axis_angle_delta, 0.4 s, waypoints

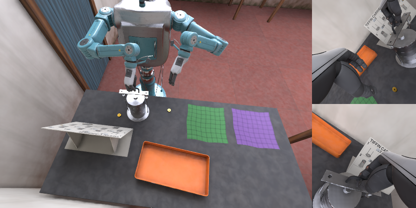R 525 -10 286, 0 8 -100, 96 -27 -2, 0, tips 15 39 124, 22 48 125, 4 46 124. L 463 221 332, 0 -1 -100, -94 34 0, 54, tips 15 -12 125, 21 -81 126, 4 -81 125. Base. Camera 1022 147 965, -51 -2 -86, -7 100 2

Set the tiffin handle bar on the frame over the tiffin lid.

right position: 0.1 0.0 -0.3; rotation: 0.62 -0.79 -0.03 0.6; thumb: 0.4 1.2 -0.4; index: -0.1 -0.7 -0.3; middle: 0.0 -0.2 -0.1
left position: -1.3 4.9 1.9; rotation: 0.48 0.87 -0.07 0.2; gripper: 5.4; thumb: 0.0 0.0 0.0; index: 0.0 0.0 0.0; middle: 0.0 0.0 0.0
base: 0.0 0.0 0.0
